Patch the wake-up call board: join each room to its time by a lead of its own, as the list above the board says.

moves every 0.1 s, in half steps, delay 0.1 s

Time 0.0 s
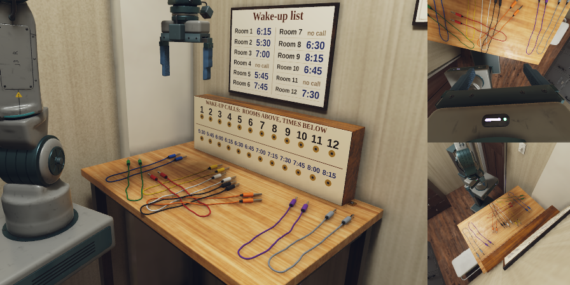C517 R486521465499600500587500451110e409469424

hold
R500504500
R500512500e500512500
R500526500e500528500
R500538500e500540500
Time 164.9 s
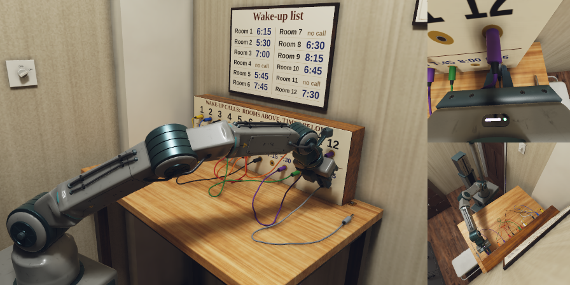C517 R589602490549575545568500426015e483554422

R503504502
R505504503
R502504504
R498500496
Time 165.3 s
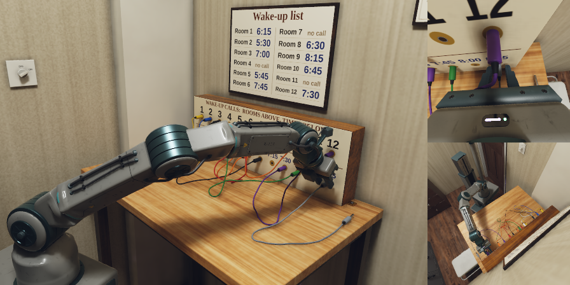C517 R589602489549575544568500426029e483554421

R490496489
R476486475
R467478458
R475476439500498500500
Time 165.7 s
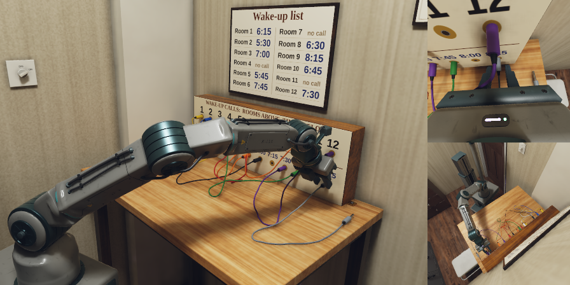C517 R586600486547577543568500426029e481552419

R492484426500496500493
R516498418502496501500
R538510420502496501500
R548524436499496502500
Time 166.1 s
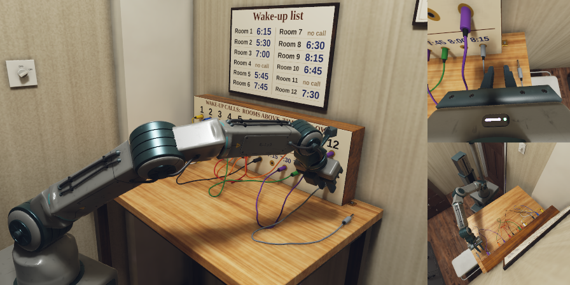C517 R586598470546576545569500428022e477549409

R548530454499496502500
R539532475
R528528485
R516514493499500497500
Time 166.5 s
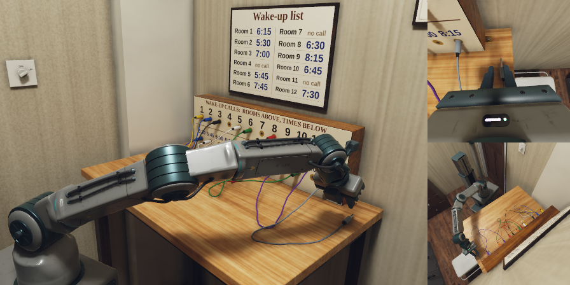C517 R595604461545577546571501430022e484560409

R508504495
R503502499500500500500
hold
hold
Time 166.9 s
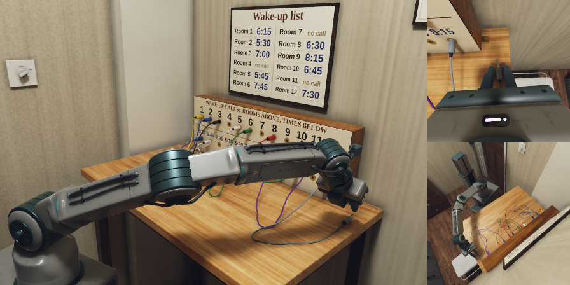C517 R597605460545577546571500430022e486563410

hold
R498510499500498500507
R497524501500496500500e503514488
R497540501500496500500e505520484
R499546502500496500500
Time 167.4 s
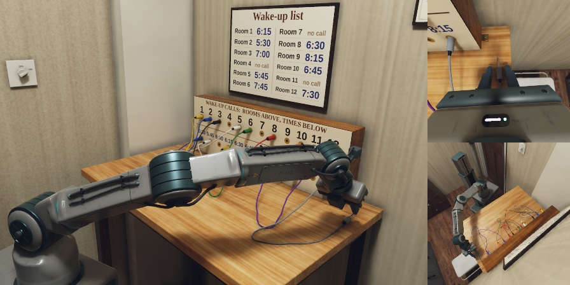C517 R597608461544577546572500431029e486564409

R500538500
R500526500
R498510499
R500504500500500500471
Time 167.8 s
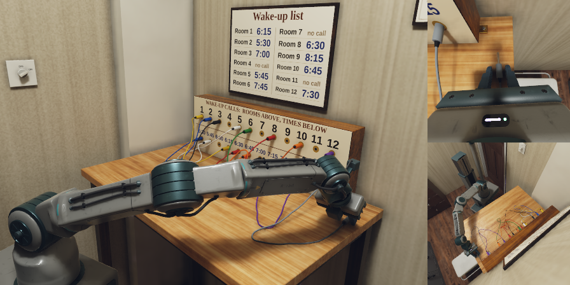C517 R597615461543577547573500432029e487568407

hold
R501504498
hold
R501502498
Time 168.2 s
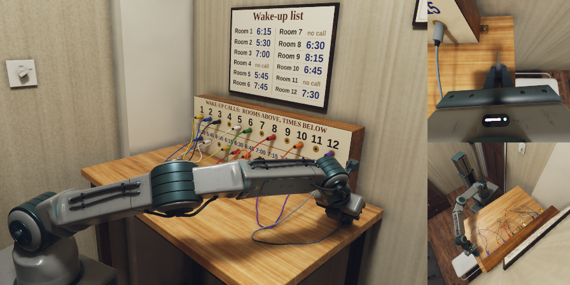C517 R596615461543576548573501432013e487568407

R498494496
R494482494
R486458491498502499500
R478438491500504500500
R469422490500506500500
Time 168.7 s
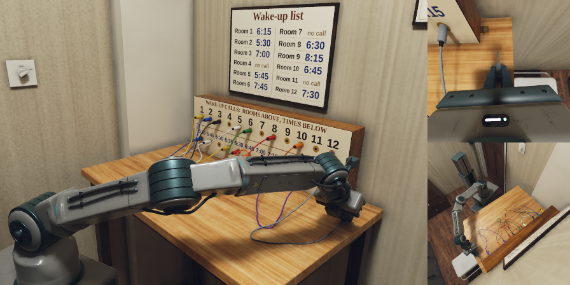C517 R595612460544577547573500432013e485565406

R460416492
R444410503500504500500
R431410509500504500500e441426482
R421408517500504500500
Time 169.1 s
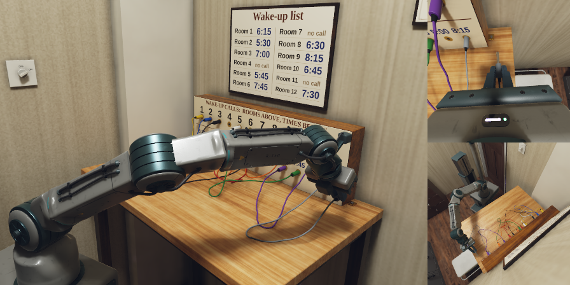C517 R587594458546577545570500429013e476551403

R419412524
R416424539502502501500
R419440553
R424460575
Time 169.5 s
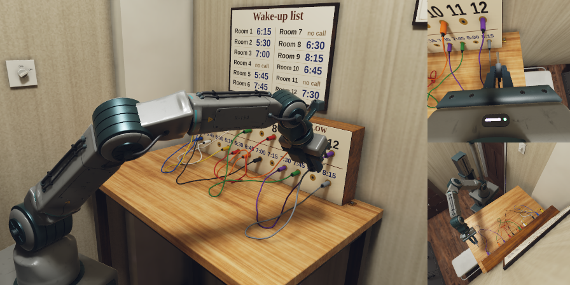C517 R570576463547576544568500427013e461535402

R427476594499500502500
R431488603e463460543
R434492605e470468545
R449504603e485480550
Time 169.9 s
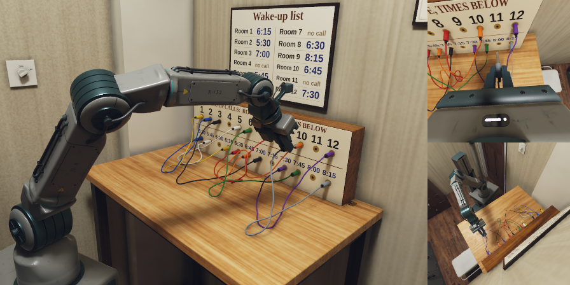C517 R554570482547577543568500427013e451524410

R471514602e505494553
R502528591e532510551
R525534577e548524547
R535532557
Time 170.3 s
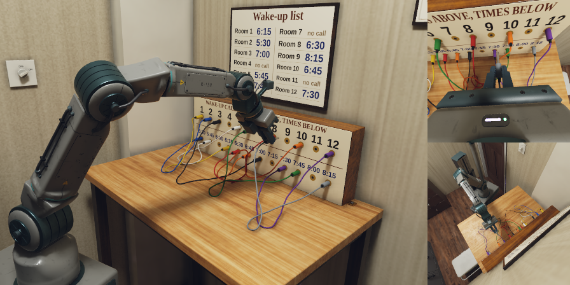C517 R547573502547577543568500427013e452523420

R530524538
R517512518
R507504507
hold
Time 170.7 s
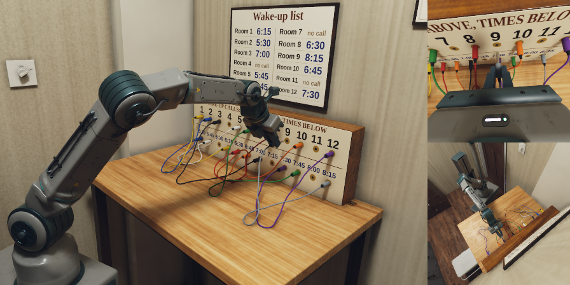C517 R553579511547577543568500427013e460528427

hold
hold
R509500508
R517502518499500502500
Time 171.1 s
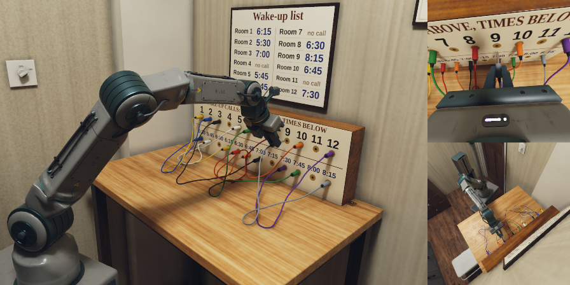C517 R553579511547577544568500427013e460528427

R521504520
R517500518
R515498517
R519500519
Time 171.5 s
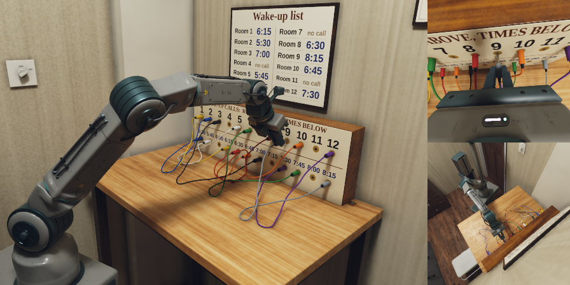C517 R557579515546578543568500427013e464531431

R519500519
R521500520501500498500
R521500520
R523500524502500497500
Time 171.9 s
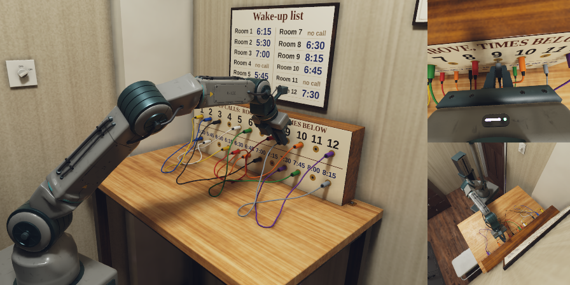C517 R560579518546578542568500427013e468534434

R521500523
R515500517505500496500
R515500517
R515500517
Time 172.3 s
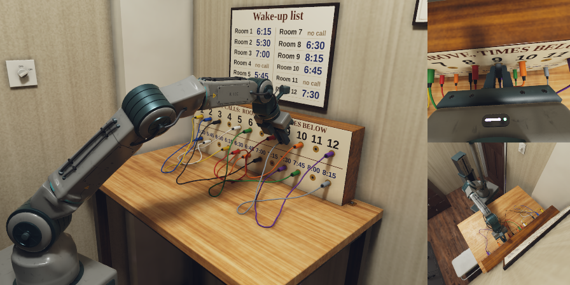C517 R562579520546578542568500427013e469536437

hold
R514500518
R514500518503500495500
R508500510502500497500
R503498502501500498516
R502498501
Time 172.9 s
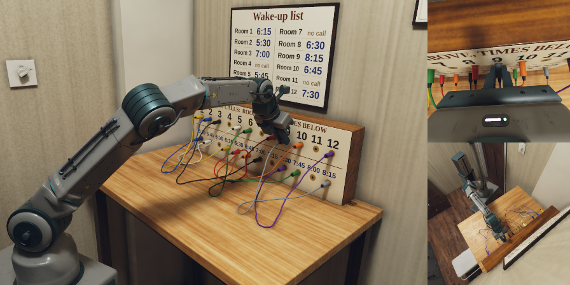C517 R562579520546578542568500426013e469536437

hold
hold
R500498496
R495494490
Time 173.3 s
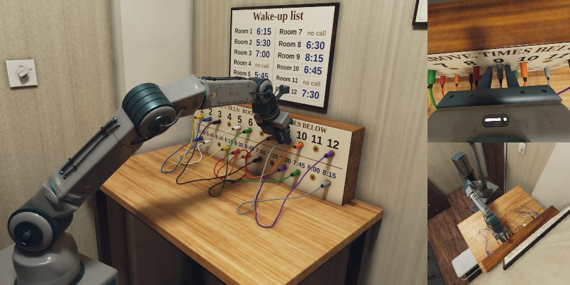C517 R562579520546578543568500427029e469535437

R485488483
R466474471
R450458459e451458457
R434442451e434448451
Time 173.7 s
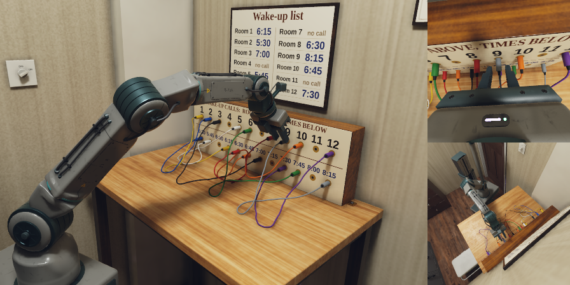C517 R557575515546578543568500427029e465532433

R423434449500500500500e418444453
R415426451501500498500e407444460
R413420450502500501531
R413418450502498501500
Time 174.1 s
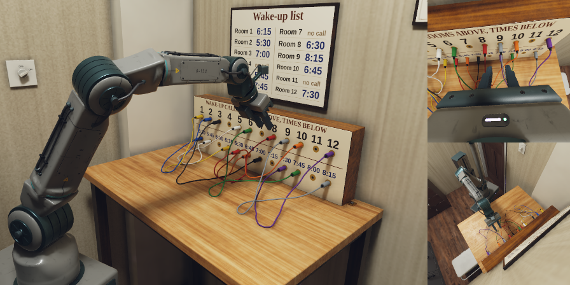C517 R541561505548577543568500426029e449520423

R416422454
R429436463
R447452471
R468474483
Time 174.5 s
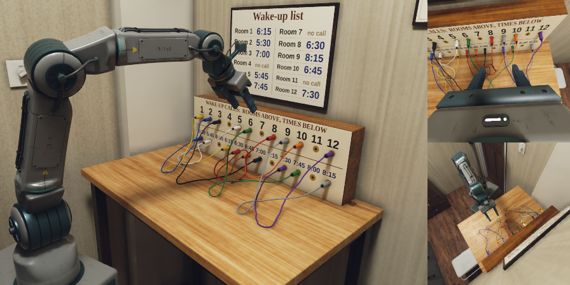C517 R525546496547576544568500427060e427512421

R485486493500500500500
R497496498
hold
hold
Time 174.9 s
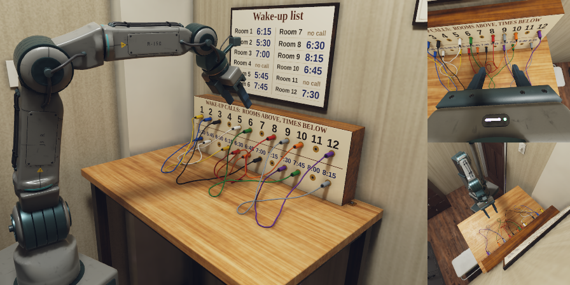C517 R522543494547577544568500427060e420510422

hold
hold
hold
hold
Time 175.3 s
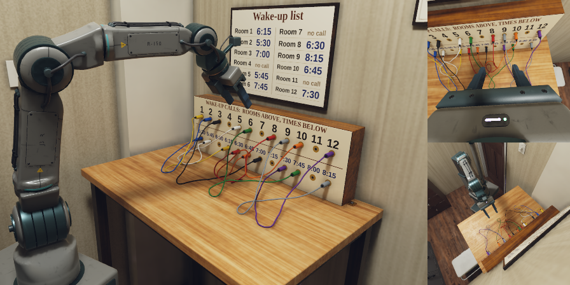C517 R522543494547577544568500427060e420510422

hold
hold
hold
hold
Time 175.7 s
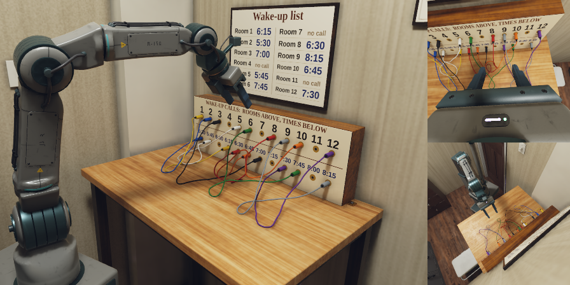C517 R522543494547577544568500427060e420510422

done
